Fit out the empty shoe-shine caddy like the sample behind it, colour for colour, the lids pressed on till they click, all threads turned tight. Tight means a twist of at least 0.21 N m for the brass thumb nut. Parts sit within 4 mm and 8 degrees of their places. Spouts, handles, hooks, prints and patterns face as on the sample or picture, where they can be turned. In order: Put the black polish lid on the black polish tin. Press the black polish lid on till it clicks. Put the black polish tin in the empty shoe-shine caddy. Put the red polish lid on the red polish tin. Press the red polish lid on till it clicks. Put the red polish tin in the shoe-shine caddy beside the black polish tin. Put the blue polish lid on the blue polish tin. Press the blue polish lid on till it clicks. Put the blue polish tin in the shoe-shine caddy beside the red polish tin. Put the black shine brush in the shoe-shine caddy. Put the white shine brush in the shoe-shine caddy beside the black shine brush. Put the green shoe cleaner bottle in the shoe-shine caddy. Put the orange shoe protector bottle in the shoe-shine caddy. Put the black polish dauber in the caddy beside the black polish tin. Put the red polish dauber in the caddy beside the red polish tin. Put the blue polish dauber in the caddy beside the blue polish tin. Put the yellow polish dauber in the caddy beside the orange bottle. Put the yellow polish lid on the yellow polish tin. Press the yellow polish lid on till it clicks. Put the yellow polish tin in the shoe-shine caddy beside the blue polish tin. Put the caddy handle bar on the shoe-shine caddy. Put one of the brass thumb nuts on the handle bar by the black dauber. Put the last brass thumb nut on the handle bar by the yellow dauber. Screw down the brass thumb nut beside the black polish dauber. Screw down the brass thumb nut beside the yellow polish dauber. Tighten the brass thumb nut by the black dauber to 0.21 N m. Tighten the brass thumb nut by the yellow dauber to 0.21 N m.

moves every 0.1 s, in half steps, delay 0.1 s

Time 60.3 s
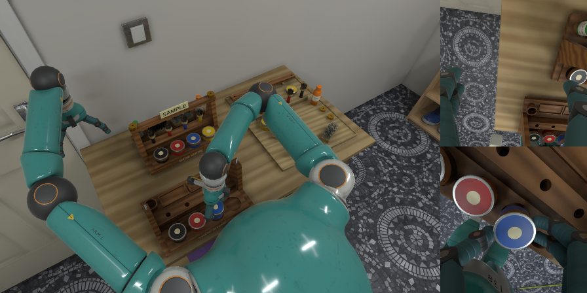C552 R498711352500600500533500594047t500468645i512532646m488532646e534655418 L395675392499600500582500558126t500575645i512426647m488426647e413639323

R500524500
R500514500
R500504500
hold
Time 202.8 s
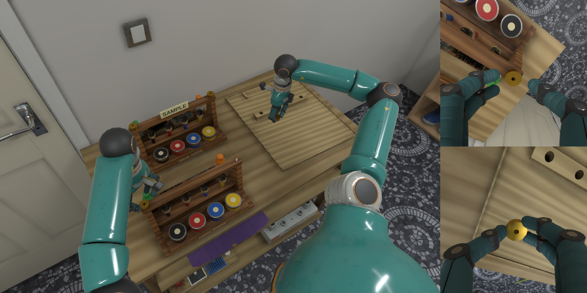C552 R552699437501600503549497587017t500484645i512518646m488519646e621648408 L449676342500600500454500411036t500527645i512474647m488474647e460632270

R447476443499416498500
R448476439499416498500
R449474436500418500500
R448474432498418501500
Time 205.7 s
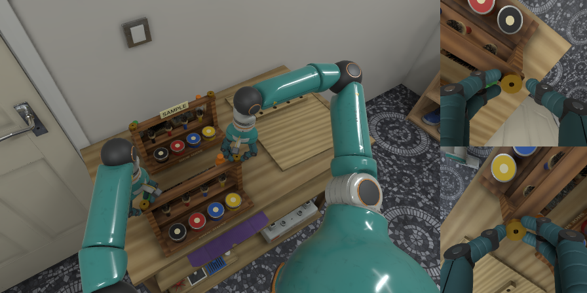C552 R516685382494600499403494524017t500484646i512517646m488518646e588632412 L446685342500600500454500411031t500525645i512476647m488476647e458636270

hold
R500502500500516500500t500508497i500494498m500494498 L500500500500502500500t500495500i500506500m500506500
R500502500500536500500t500499500i500499500m500499500 L500500500500504500500
R499500498500570500500i500501500m500501500e497490497 L500500500500504500500t500495500i500506500m500506500
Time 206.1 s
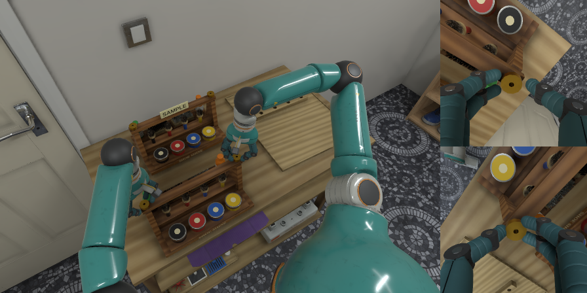C552 R516685382493600500404493528017t500484646i512517646m488518646e588632412 L446685342500600500453500412030t500524645i512477647m488477647e458636270

R499502498498600501500 L500500500500506500500t500497499i500503499m500503499
R499502498500614503500t500501500i500499500m500499500 L500500500500510500500t500491497i500508497m500507497
R499500498500616500500e485486494 L500500500500522500500t500493497i500507497m500505497
R497500497500616500500 L500500500500556500500m500505498
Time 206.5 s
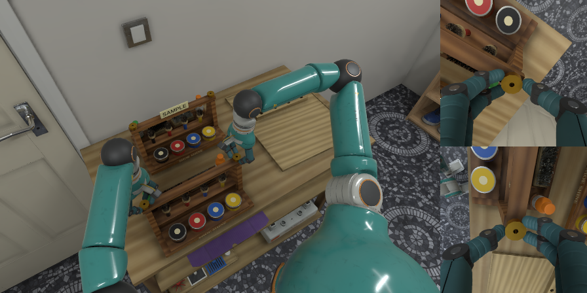C552 R516686382494600503433493574020t500482646i512519647m488519647e587631411 L447685342500600500450500414021t500519645i512480647m488482647e458636270

R496500498500618500500t500502499 L500500500500592500500t500493497i500507497m500505498
R497502500501618502500i500498499m500499499 L498500501500608500500t500492497i500508497m500507498
R497502500501616502500t500503499 L498498501502612499500t500490496i500510497m500509497
R498500501498616501500m500499499 L500498500502614499500
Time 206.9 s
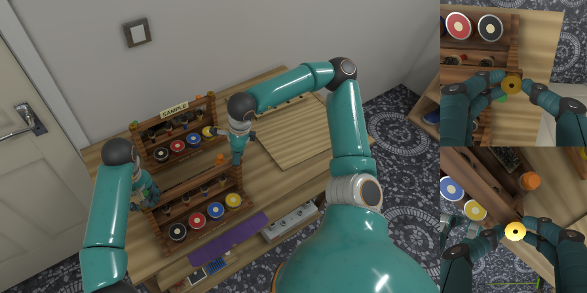C552 R515686382499600507513493599020t500481646i512519647m488519647e582628410 L446685343500600500415500447018t500517644i512482646m488483646e457638270

R498500501498618501500 L500500500503614500500t500489496i500511497m500510497
R498500501501618502500i500498499m500498499 L500498500501612502500t500487495i500512496m500511496
R498500501501618502500t500504499e495490494 L500498500501612502500t500488496i500510497m500509497
R500500503500616500500m500498500 L500500500500612500500
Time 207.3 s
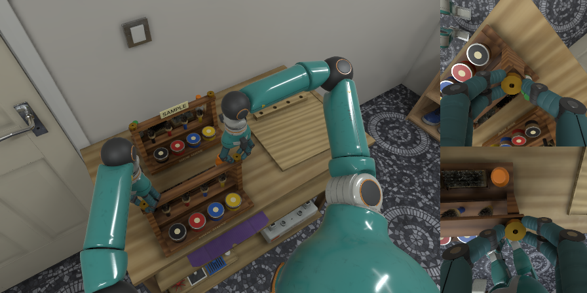C552 R515686382504600505583493555020t500482646i512518647m488519646e580628410 L446685343500600500404500528017t500517644i512482646m488483646e457641271

R500500503500616500500 L502500499502614499500t500488495i500510497m500510497
R501500502500616500500 L502500499502614499500t500486494i500511496
R501500502500618503500t500505499 L500500497502614499500t500487495
R503500503500618503500i500498500 L500500497501612502500t500488495i500509497m500509497
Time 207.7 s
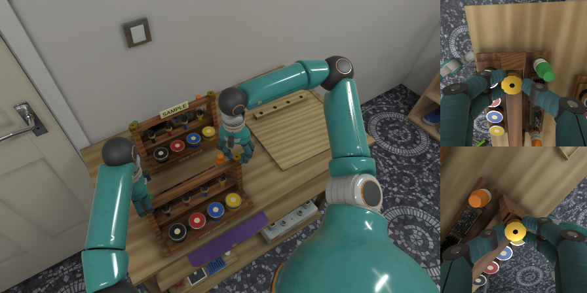C552 R515686383508600499592493463019t500482646i512518646m488518646e580627410 L447685343500600500465500594017t500517644i512483646m488484646e456643271

R503500503500618500500e512514508 L500500497501612502500
R503502500500616500500i500497500 L500500497500612500500t500489496i500508498m500507498
R503502500500616500500 L499500498502612499500t500489496
R503500500500618500500t500505498 L500500497502614499500i500507498
